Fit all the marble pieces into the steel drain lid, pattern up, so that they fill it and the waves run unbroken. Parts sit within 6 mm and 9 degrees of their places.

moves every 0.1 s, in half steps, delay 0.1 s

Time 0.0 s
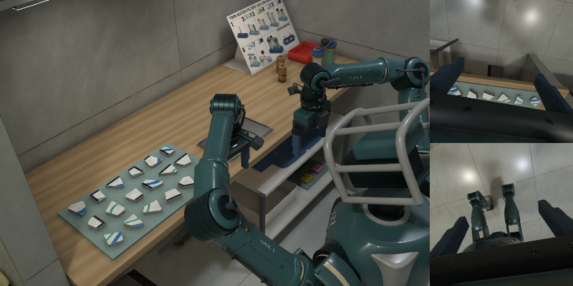C536 R557692510500600500572500569110e627652532 L499691476500600500428500431110e490650402

hold
R500496500 L500496500
R500484500e500484500 L500484500e500484500
R500468500e500466500 L500468500e500466500
R500458500e500458500 L500456500e500458500
R500450500e499458498 L500450500e501458502
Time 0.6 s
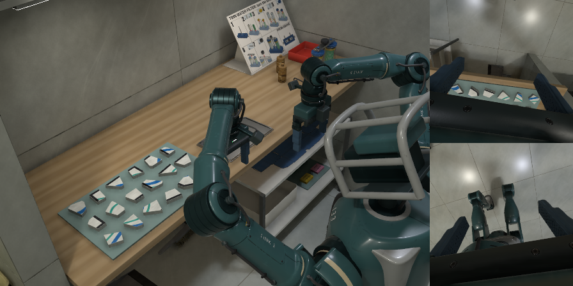C536 R557687510499600500572500569110e627648532 L499685476500600500428500431110e490646402

R500452500e499458498 L500454500e501458502
R500456500e500458500 L500458500e500458500
R500458500e500458500 L500458500e500458500
R500460500e500460500 L500460500e500460500
R500462500e500460500 L500462500e500460500
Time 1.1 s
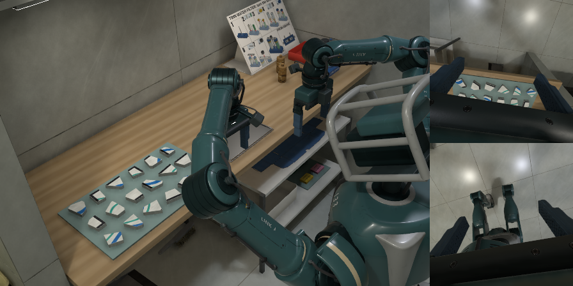C536 R557674510500600500572500569110e627637532 L499673476500600500428500431110e490635402

R500460500e500460500 L500460500e500460500
R500462500e500460500 L500460500e500460500
R500470500e501462502 L500468500e497462499
R500484500e502472504 L500484500e496472497
hold
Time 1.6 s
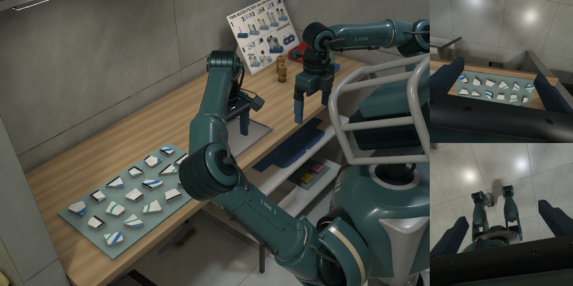C536 R557664510499600500572500569110e627626532 L499663476500600500428500431110e490624402

hold
hold
hold
hold
B503499498
B511496492
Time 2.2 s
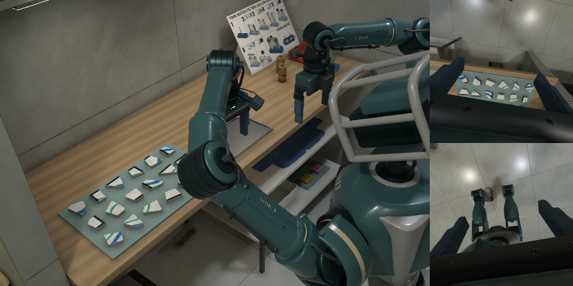C536 R557664510500600500572500569110e627624532 L499663476500600500428500431110e490622402

B522492484
B532488476
B541485469
B548482464
B553480460
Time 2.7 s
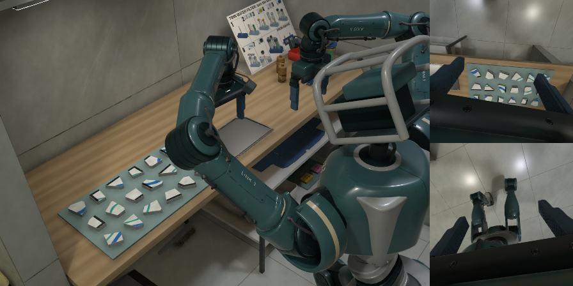C536 R557664528500600500578500563110e629624543 L497663499500600500422500437110e482622423

B558478456
B560477455
B560476454
B557477456
B554479459
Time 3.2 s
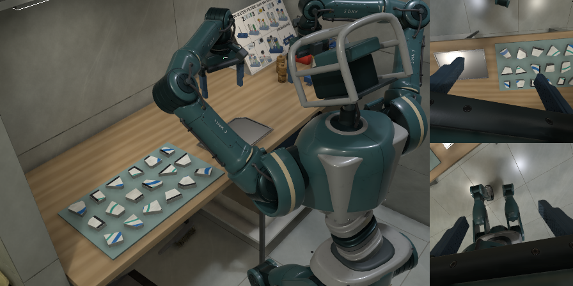C536 R562664566500600500587500549110e635624567 L498663547500600500413500451110e471622473

B548482464
B542484468
B533488475
B523492483
B512495491
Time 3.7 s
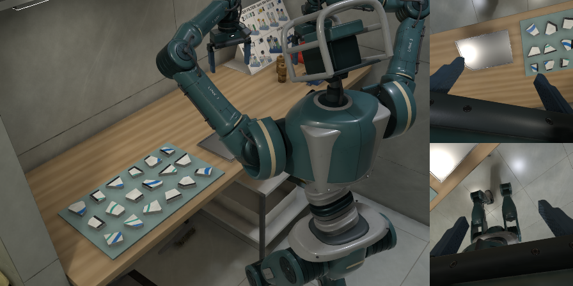C536 R570664592500600500593500538110e643624585 L504663582500600500407500462110e468622514

hold
hold
hold
hold
hold
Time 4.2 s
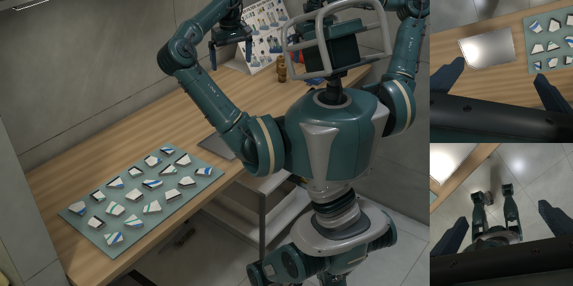C536 R571664593500600500593500537110e645624587 L505663583500600500407500463110e468622519

hold
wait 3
L498502501500496500500
L495502503500490500500
L491504505501486497500e492508502
L488504504501482497500e488512502
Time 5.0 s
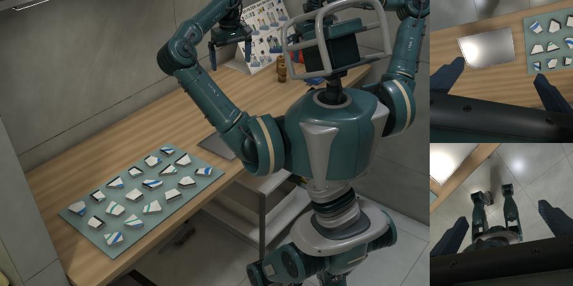C536 R571664593500600500593500537110e645624587 L504663584500600500408500460110e468622519

L485506506501476497500e487512500
L483508507501470497500e485512501
L481510508501466497500e483516502
L478512510503462496500e482518501
L475514509502458495500e479520500
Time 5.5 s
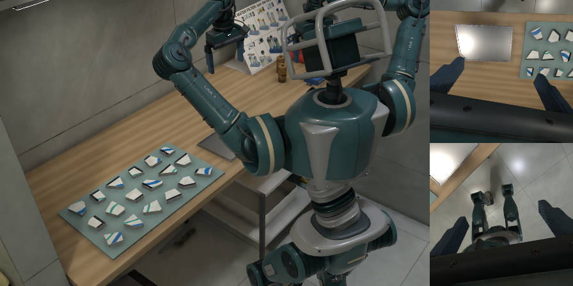C536 R571664593500600500593500537110e645624587 L500665586503600501421503438110e464626519

L471514509499452494500e478522501
L469518510499448494500e478526501
L465520512500444496500e477528499
L463522511499440494500e476528497
L459522509498436492500e473530496
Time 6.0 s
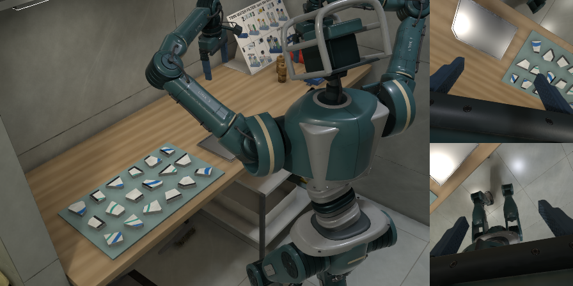C536 R571664593500600500593500537110e645624587 L492670589507600504459506409110e458633519

L456526508498432492500e474532494
L455528506496430493500e474534494
L453532505494426494500e475536491
L450532504493424492500e476536490
L447536504495420491500e475538488
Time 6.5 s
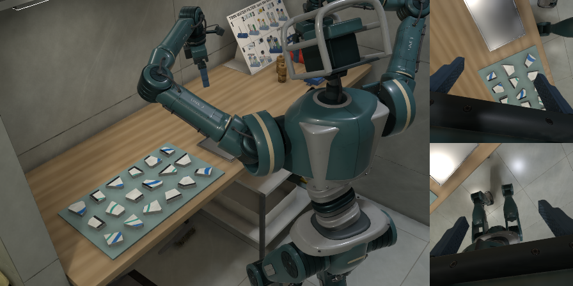C536 R571664593500600500593500537110e645624587 L480677591511599507524504403110e451642518

L447536499493420492500e476538486
L445538496492418493500e478538485
L444540494492416493500e480538484
L443542492492414493500e481538481
L443544488492414493500e481538478
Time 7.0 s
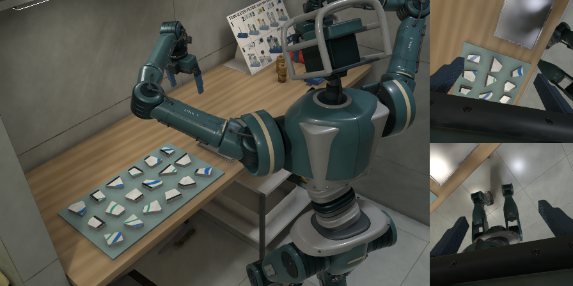C536 R571664593500600500593500537110e645624587 L465687591513599509585494448110e444652514

L442544486492416493500e483536477
L442544481490416494500e485534476
L443544479490416494500e487532475
L444544476490416494500e488532474
L446544472489418497500e490532473
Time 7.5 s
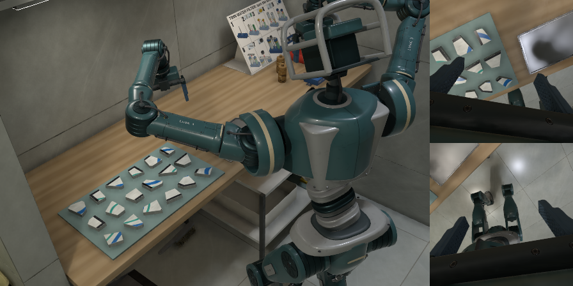C536 R571664593500600500593500537110e645624587 L449699586512599510595486528110e440662507

L447542470489422497500e492530473
L449540469490424499500e494526472
L452538467490426499500e495522471
L454536466491428500500e496520472
L456534465491432500500e497518474
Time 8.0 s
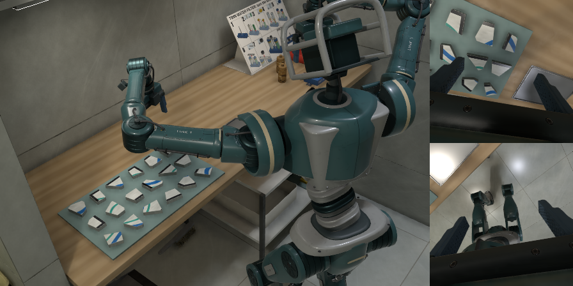C536 R571664593500600500593500537110e645624587 L434711578508599508549489586110e438670500

L460530465493436499500e497520474
L462530464494440501500
L466528466493446504500
L468524467493450504500
L472520470495454503500
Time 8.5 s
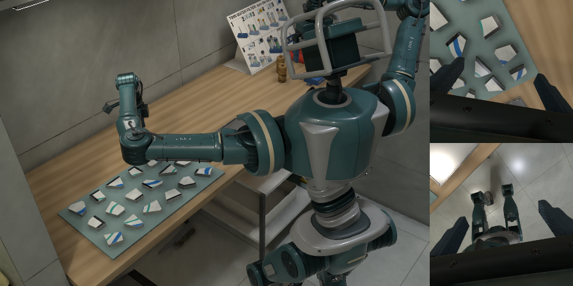C536 R571664593500600500593500537110e645624587 L423720568504600505491496599110e437674493

L476518472495460503500
L479516475496464502500
L481512478496470502500
L486510483496476502500
L491508487498482501500
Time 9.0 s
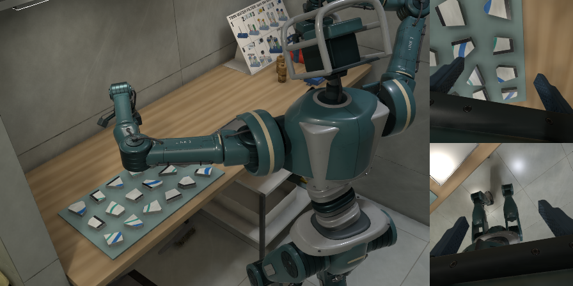C536 R571664593500600500593500537110e645624587 L416724561501600501455499589110e437676488

L493506490498488501500
L495502496498494501500
L499500498
L500500500
hold
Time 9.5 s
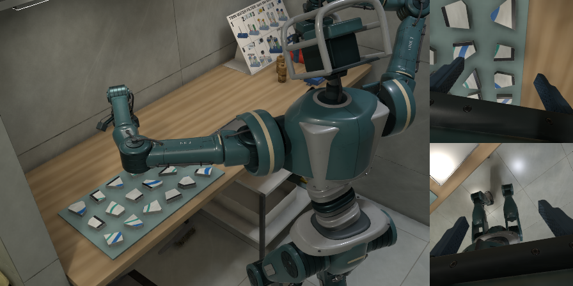C536 R571664593500600500593500537110e645624587 L414726559500600500446500584110e438677487

hold
R512510501 L501510502500500500460
R526522502 L501520502500500500460
R543536504 L501524502500500500460
R556546506 L501526502500500500466
R561550508 L502528504
